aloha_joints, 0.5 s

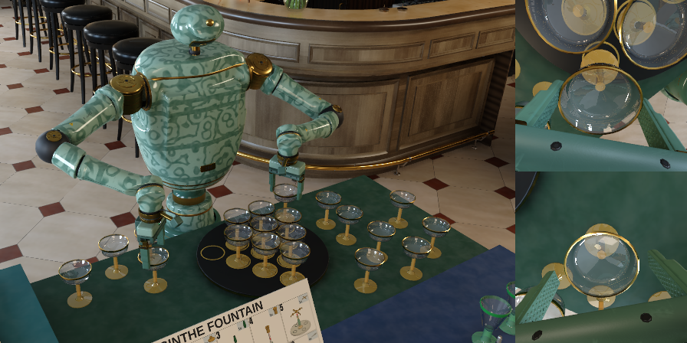R joints 78 65 -97 113 97 -85 30, 403 -320 124, -1 0 -100, 71 -70 -1, 110. L joints 59 44 -70 124 110 -126 57, 361 182 160, -5 5 -100, -88 -48 2, 89. Torso joints 327. Base. Camera 1699 -846 1136, -73 50 -47, 55 84 3
[1.024, 0.769, -1.217, 2.160, 1.918, -2.207, 0.992, 0.81, 1.366, 1.142, -1.686, 1.976, 1.701, -1.481, 0.528, 1.00, 0.327, 0.000, 0.000, 0.000]

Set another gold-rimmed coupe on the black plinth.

[0.906, 0.742, -1.182, 2.096, 1.787, -2.163, 0.899, 0.76, 1.329, 1.125, -1.691, 1.947, 1.656, -1.438, 0.512, 1.00, 0.327, 0.000, 0.000, 0.000]
